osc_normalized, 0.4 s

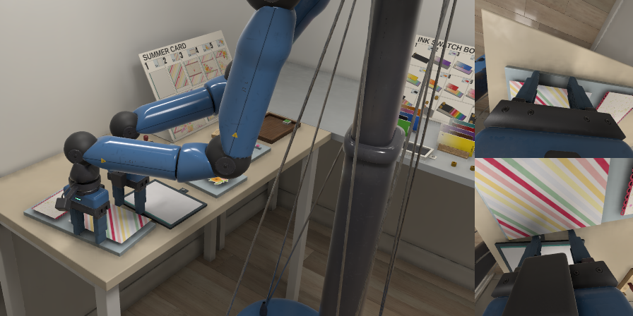R 435 177 23, 0 0 -100, 100 -10 0, 56. L 449 324 28, 0 0 -100, 100 -10 0, 56. Base. Camera -244 1160 810, 32 -82 -48, -92 -39 5

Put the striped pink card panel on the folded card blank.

[0.000, 0.057, 0.027, 0.000, 0.000, 0.000, -0.19, 0.000, 0.000, 0.000, 0.000, 0.000, 0.000, -0.19, 0.000, 0.000, 0.000]
